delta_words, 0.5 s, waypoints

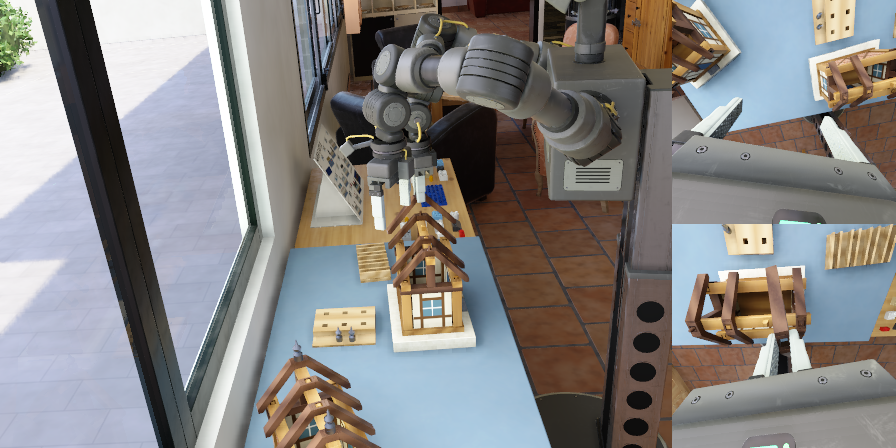R 148 655 1528, 1 100 0, -16 0 99, 17. L 63 545 1204, 0 100 0, 49 0 87, 110. Base. Camera 978, -4 42 91, 100 10 0

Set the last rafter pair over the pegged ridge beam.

R right 3 down 35 near 34 cw 10 close 17 L right 0 ccw 1 B500500499
